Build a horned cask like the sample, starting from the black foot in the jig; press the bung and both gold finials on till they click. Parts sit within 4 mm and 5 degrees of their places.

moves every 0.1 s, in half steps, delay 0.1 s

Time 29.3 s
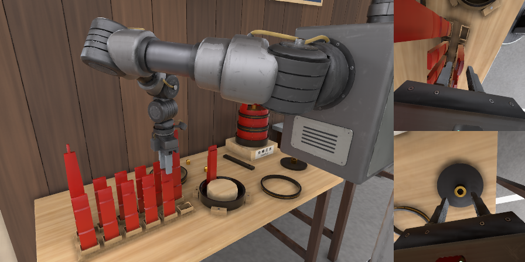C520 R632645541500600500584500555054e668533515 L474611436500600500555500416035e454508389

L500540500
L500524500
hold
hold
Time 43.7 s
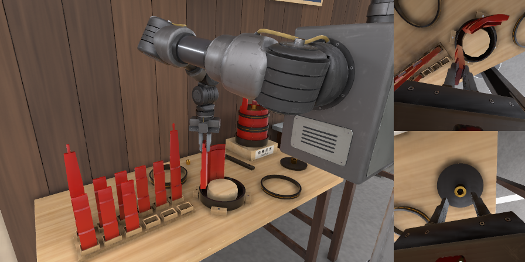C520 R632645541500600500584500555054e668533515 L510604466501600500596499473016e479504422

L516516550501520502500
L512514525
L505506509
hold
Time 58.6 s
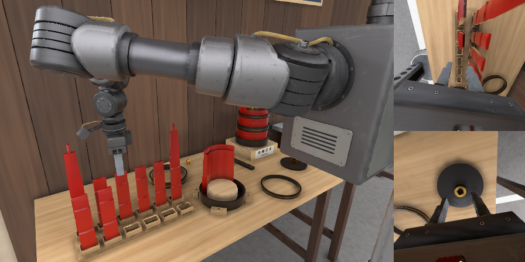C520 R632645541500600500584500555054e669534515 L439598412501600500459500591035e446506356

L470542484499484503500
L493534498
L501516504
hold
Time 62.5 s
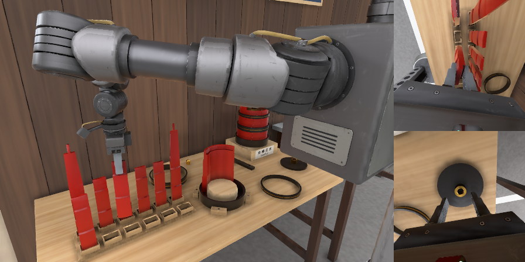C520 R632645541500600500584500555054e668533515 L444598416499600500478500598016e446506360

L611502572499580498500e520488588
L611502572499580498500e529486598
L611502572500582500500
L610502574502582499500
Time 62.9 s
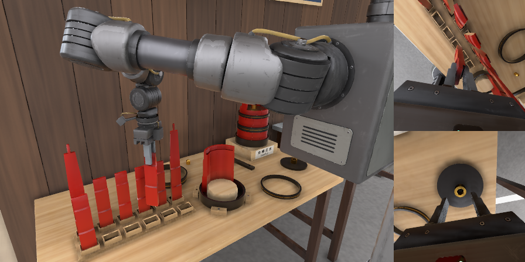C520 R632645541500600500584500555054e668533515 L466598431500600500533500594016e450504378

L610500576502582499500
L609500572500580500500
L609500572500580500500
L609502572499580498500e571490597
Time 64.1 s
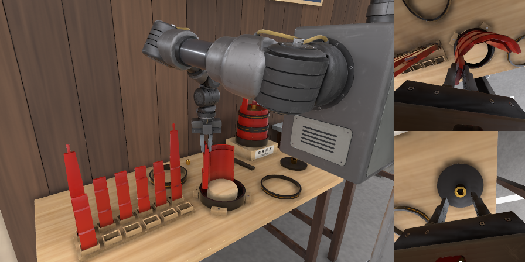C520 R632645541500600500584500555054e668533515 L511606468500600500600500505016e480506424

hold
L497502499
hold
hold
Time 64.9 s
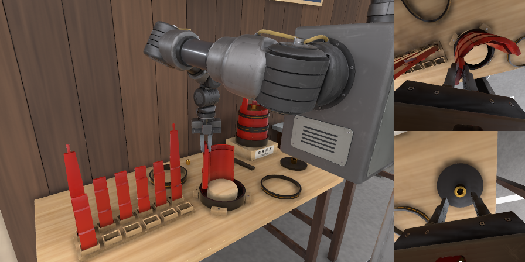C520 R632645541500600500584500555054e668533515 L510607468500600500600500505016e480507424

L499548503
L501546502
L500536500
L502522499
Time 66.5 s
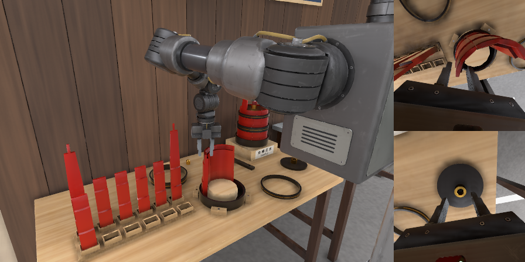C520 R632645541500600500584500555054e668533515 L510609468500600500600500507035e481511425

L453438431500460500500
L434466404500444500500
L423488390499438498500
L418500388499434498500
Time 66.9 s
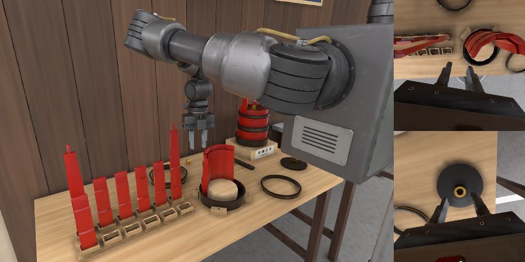C520 R632645541500600500584500555054e668533515 L501598454500600501594500534035e470501413

L417502390498434501500e426502387
L414502395498432501500e438498385
L409502399498432501500
L401502406500432500500
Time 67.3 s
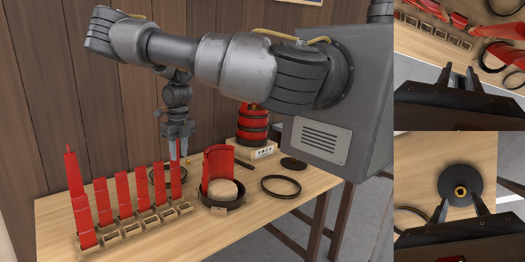C520 R632645541500600500584500555054e668533515 L484598433500600500569500572035e456501391

L392502412500432500500
L387502421500430500500
L385502428498430501500e482510397
L381502437498432501500e489510413
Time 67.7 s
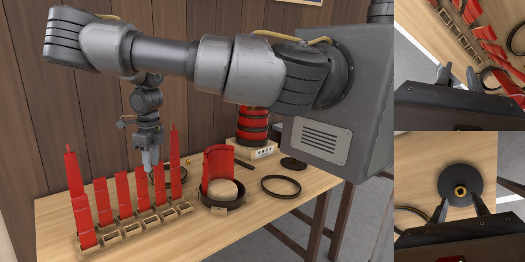C520 R632645541500600500584500555054e668533515 L463598416500600501528499596035e447504365

L377502445498434501500e495510430
L371502451500434500500e498512446
L370502455500434500500e499508465
L373506458501436502500
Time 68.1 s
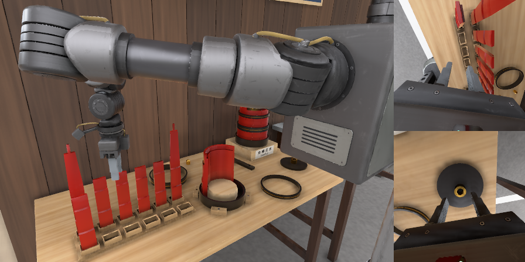C520 R632645541500600500584500555054e668533515 L439598405501600500483500599035e446506350

L378512461499438503500
L404524470499452503500
L440538483501470502500
L475538495501488502500
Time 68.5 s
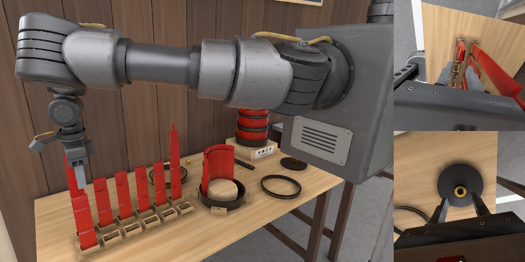C520 R632645541500600500584500555054e668533515 L418600398501600500448500585035e446509348

L494522500
hold
L503502501
hold
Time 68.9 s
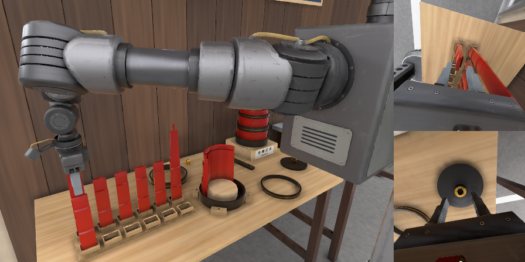C520 R632645541500600500584500555054e668533515 L416604397500600500445500584035e446512349

hold
hold
L500518500
L500536500
L500552500
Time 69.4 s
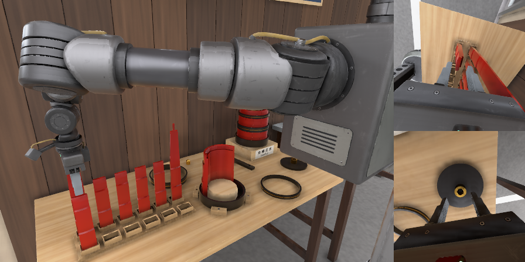C520 R632645541500600500584500555054e668533515 L416605397500600500445500584035e446512350

L499556503
L498552501500500500500
L500542500
L500524500
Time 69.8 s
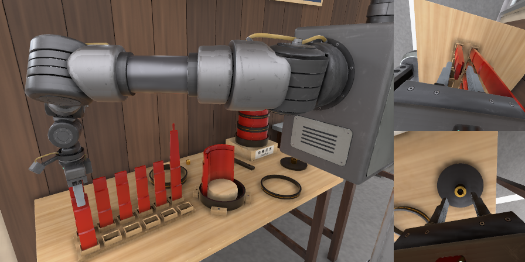C520 R632645541500600500584500555054e668533515 L416615398500600500445500584035e445517352

hold
L500502500
L502502499500500500493
hold
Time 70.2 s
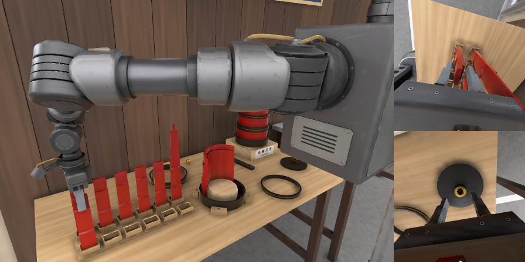C520 R632645541500600500584500555054e668533515 L416618398500600500446500584035e445519353

L500502500500500500493
L500502500500500500493
hold
L500500500500500500493
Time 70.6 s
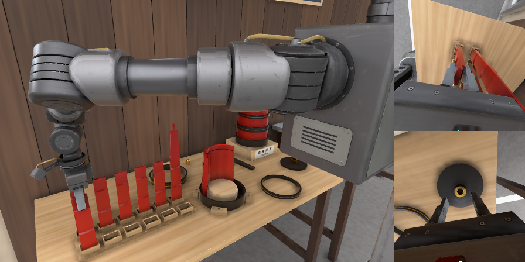C520 R632645541500600500584500555054e668533515 L416618398500600500445500584021e445519353

hold
L500500500500500500493
hold
L500502500500500500493
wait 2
L502486499
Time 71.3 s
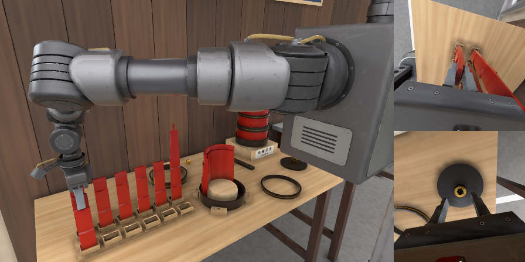C520 R632645541500600500584500555054e668533515 L416618398500600500445500584016e445519353

L502468499e499476492
L500454500
L504448501
L521448506500496500500
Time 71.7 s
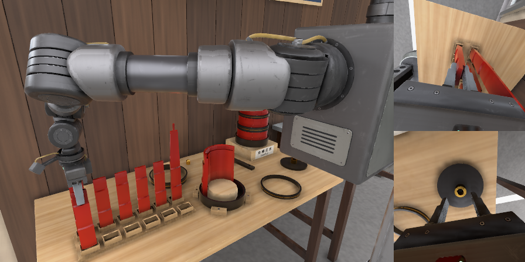C520 R632645541500600500584500555054e668533515 L416613398500600500445500584016e445515352

L543454516500490500500
L577472530500482500500
L606486544499478498500
L625498549499474498500e500492521
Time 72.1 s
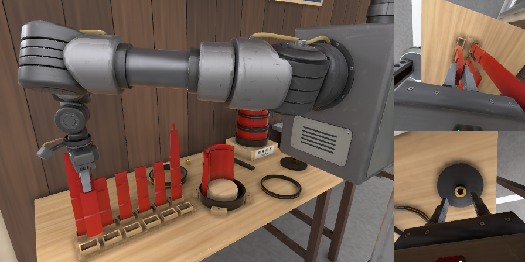C520 R632645541500600500584500555054e668533515 L423604401500600500440499580016e446511349

L629500549499474498500
L629500549500474500500
L627500550499474498500
L625498550499472498500
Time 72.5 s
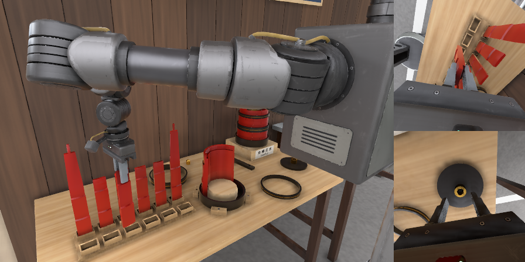C520 R632645541500600500584500555054e668533515 L448603410499600500427500569016e446511355

L624498555499472498500e510496585
L626498559500472500500e516494598
L624500561500472500500e527494611
L622500562499472498500e536496614
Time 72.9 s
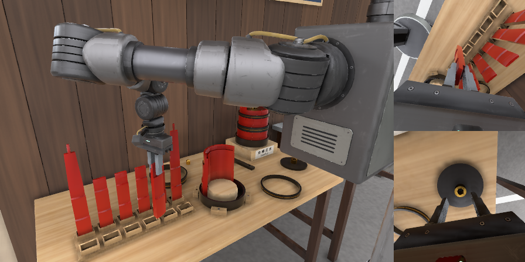C520 R632645541500600500584500555054e668533515 L472603421499600500416500554016e448510371

L619498565501472497500e548482619
L616498568501472497500e559478620
L615498571500472500500e570486622
L614500575500472500500e574500615
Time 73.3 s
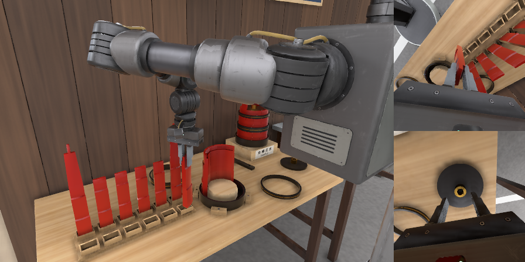C520 R632645541500600500584500555054e668533515 L495602434500600500407500538016e457507395

L613498577500472500500e580502607
L611498578502472499500
L609498579500474500500
L610498581502474499500
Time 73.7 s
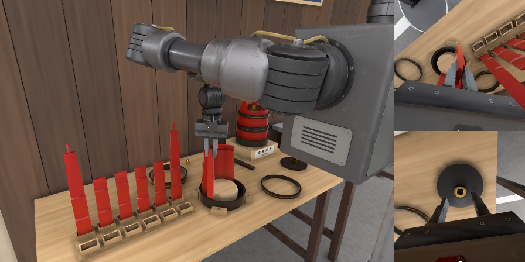C520 R632645541500600500584500555054e668533515 L517602449500600500402500520016e472508417

L607498579500474500500
L604500576502474499500e601506567
L593502569502476499500e593506554
L563518545502484499500e566514536
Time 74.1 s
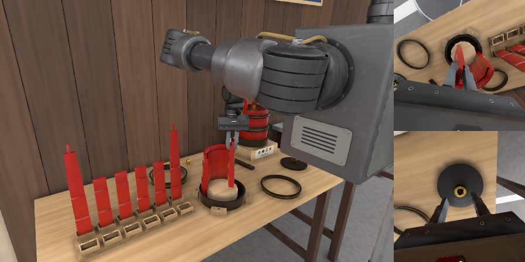C520 R632645541500600500584500555054e668533515 L538601465500600499400500502016e492510433

L530534522
L506530505
L497516499
hold
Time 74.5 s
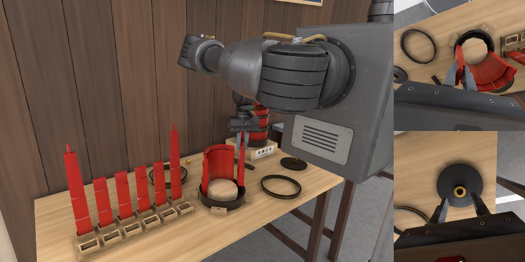C520 R632645541500600500584500555054e668533515 L547606471500600500400500495016e501514438

hold
hold
hold
hold
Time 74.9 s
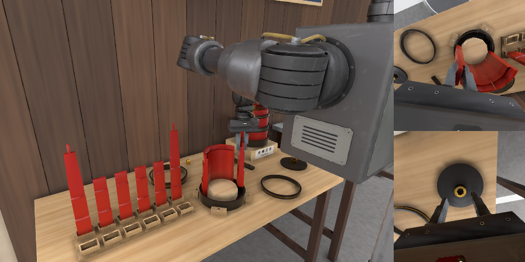C520 R632645541500600500584500555054e668533515 L546606471500600500400500495016e501514438

hold
hold
L500500500
hold
L498500501
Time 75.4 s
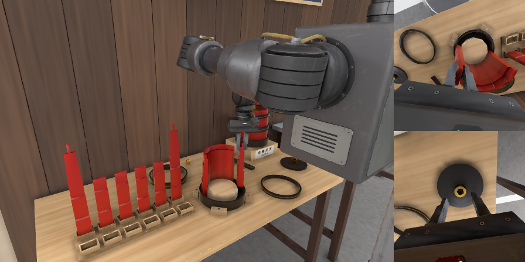C520 R632645541500600500584500555054e668533515 L546606471500600500400500495016e501514438

hold
hold
hold
L501516497
L501532496
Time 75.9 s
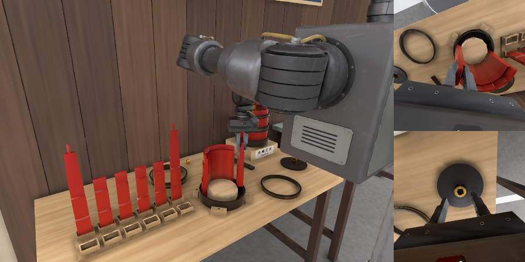C520 R632645541500600500584500555054e668533515 L546606471500600500400500495016e501514438

L501546496
L499548498
L499546498
L499538498
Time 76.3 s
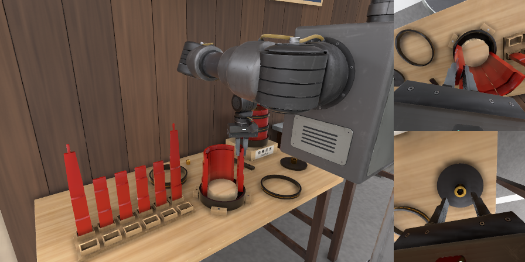C520 R632645541500600500584500555054e668533515 L546613470500600500400500495016e501519438

L499522498
hold
hold
L500504500500500500519
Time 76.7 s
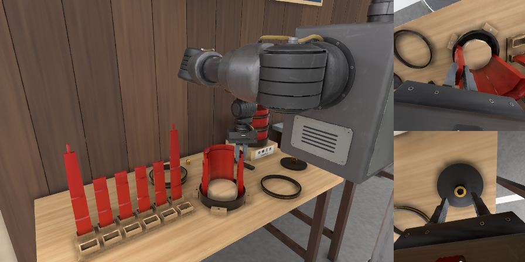C520 R632645541500600500584500555054e668533515 L546618470500600500400500495016e502523438

hold
hold
hold
L500496500
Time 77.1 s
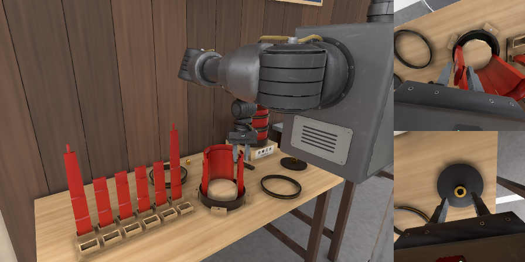C520 R632645541500600500584500555054e668533515 L546618470500600500400500495035e502523438

L500478500
L498454501
L495424497e490436495
L487404492500504500500e484412488
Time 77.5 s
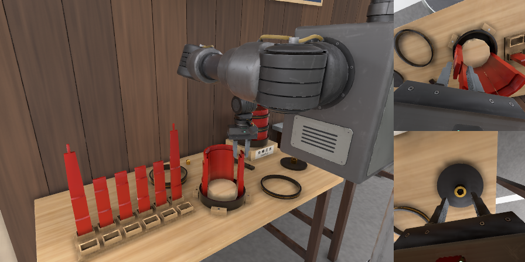C520 R632645541500600500584500555054e668533515 L546612470500600500400500495035e501520438

L466400477500514500500e469396474
L440410462498524501500e444406457
L416440447498534501500e423434443
L399466440500540500500e409462432
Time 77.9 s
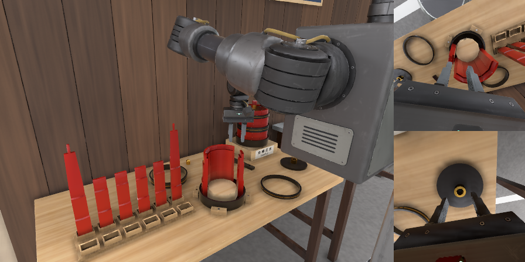C520 R633645541500600500584500555054e668533515 L538593465500600500400500506035e495502433

L391490434500542500500e407480427
L389498435498542501500e409482420
L388502437498544501500
L388500443498546501500
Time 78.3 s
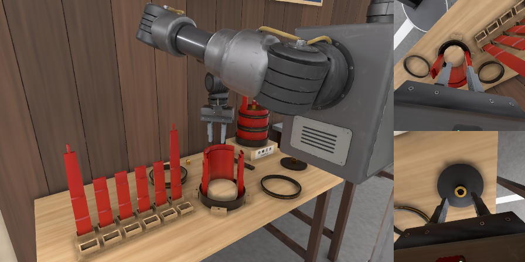C520 R632645541500600500584500555054e668533515 L517591453500600500406500534035e477496419

L384502451500546500500
L380502460500546500500
L375502477500546500500
L374502492498544501500
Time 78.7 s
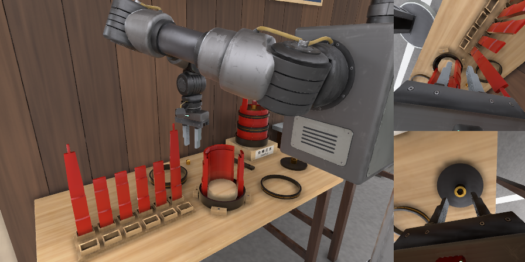C520 R632645541500600500584500555054e668533515 L494590444500600500421500561035e463496401

L377504516498542501500
L387510534501538502500
L412538541501530502500
L437566533501520502500
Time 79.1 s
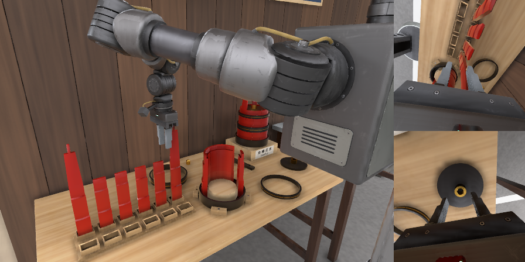C520 R632645541500600500584500555054e668533515 L471591447501600500440500580035e458497392

L469574520
L486562509501504502500
L499536503
hold
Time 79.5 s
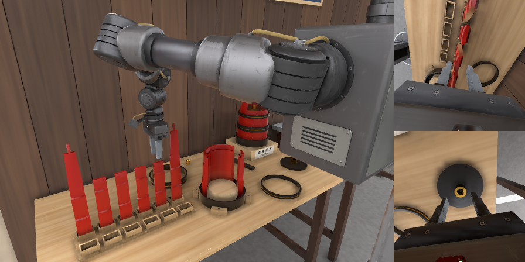C520 R632645541500600500584500555054e668533515 L464604450500600499445501584035e458505396

hold
hold
hold
hold
L501518502
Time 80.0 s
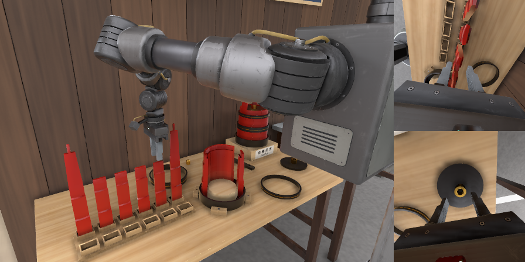C520 R632645541500600500584500555054e668533515 L465604450500600500445500584035e458506397

L503536501
L502552499e504526513
L500556500
L500552500
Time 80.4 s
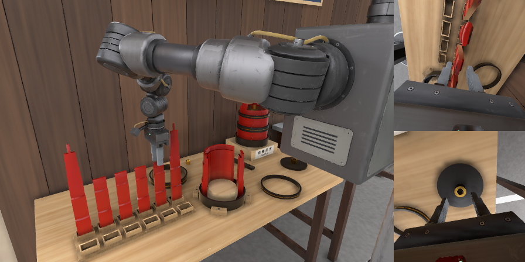C520 R632645541500600500584500555054e668533515 L465611450500600500445500584035e458509398

L500542500
L500524500
L500510500
hold
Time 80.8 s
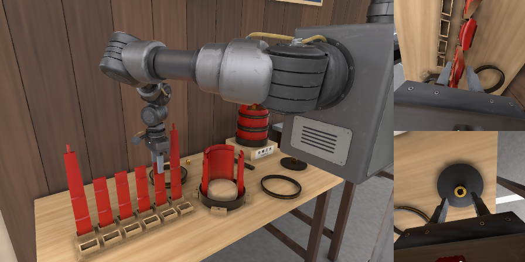C520 R632645541500600500584500555054e668533515 L465618450500600500445500584035e459514400

L502502499500500500493
hold
L500502500500500500493
L500502500500500500493
hold
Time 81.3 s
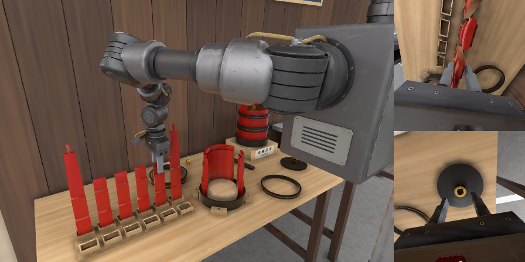C520 R632645541500600500584500555054e668533515 L465618450500600500445500584028e459514400

L499502498500500500493
hold
L499502498500500500493
L500502500
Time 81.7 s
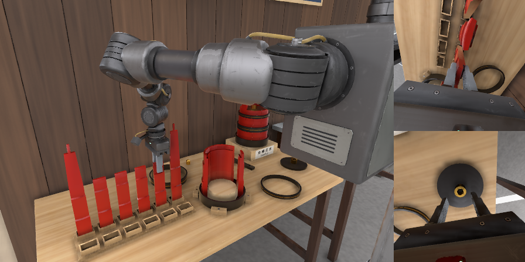C520 R632645541500600500584500555054e668533515 L465618450500600500445500584016e459515400

L500502500500500500493
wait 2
L500486500
L500470500
L500454500
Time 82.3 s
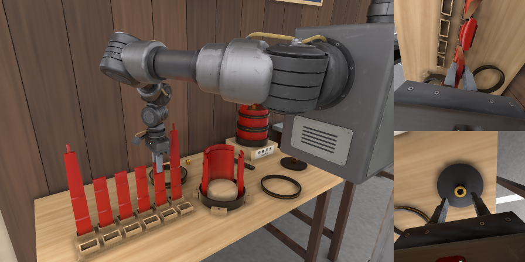C520 R632645541500600500584500555054e668533515 L465618450500600500445500584016e459514400

L500446500
L501432497
L505420494500498500500
L524414478500492500500e494438468
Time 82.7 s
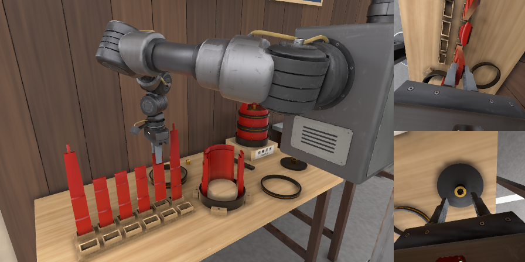C520 R632645541500600500584500555054e668533515 L465607450500600500445500584016e458507397

L546418460500484500500e492442461
L575444445499474498500e490462463
L599476443499470498500e497484484
L617498459497468499500e510496518
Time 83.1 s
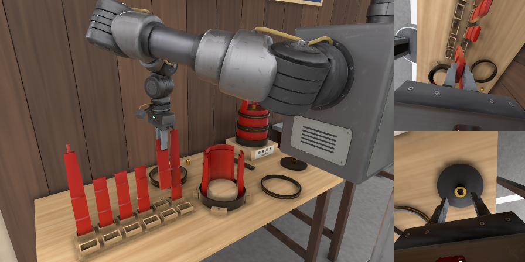C520 R632645541500600500584500555054e668533515 L473591444500600501437499578016e457497391

L626504481497470499500e526498548
L630504505499474498500e542500573
L630504520500478500500e555500587
L628502533499480498500e568502596
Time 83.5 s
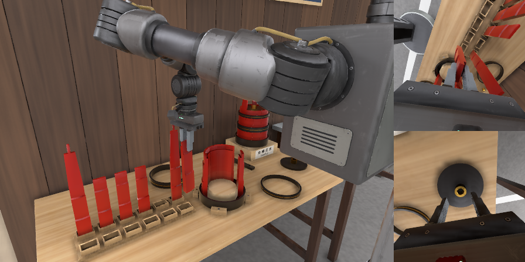C520 R632645541500600500584500555054e668533515 L496591439500600500423500564016e460496398

L626502540499482498500e576500595
L621504545499482498500
L620508548500484500500
L611526546500486500500
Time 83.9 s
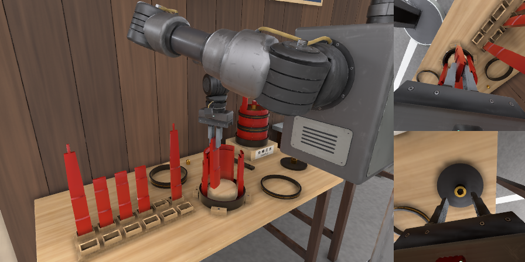C520 R632645541500600500584500555054e668533515 L520591447500600500416500554016e475496416

L599546542502488499500
L571568532502490499500
L541576525e546558538
L524558528e536540526
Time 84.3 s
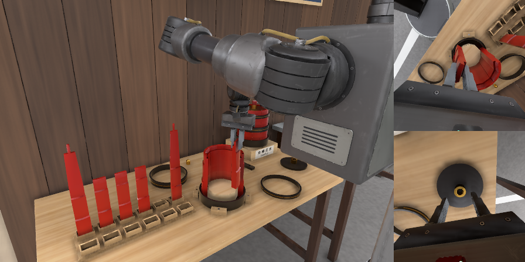C520 R632645541500600500584500555054e668533515 L540599455500600500411500546016e491504431

L519528534
L512506525
hold
hold
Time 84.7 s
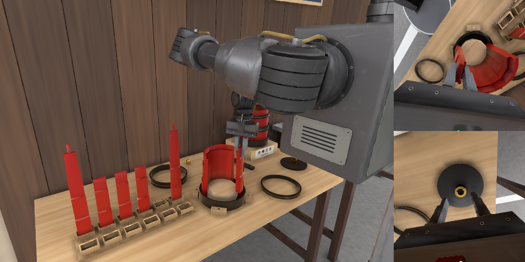C520 R632645541500600500584500555054e668533515 L544606461500600500411500545016e497509435

hold
hold
hold
hold
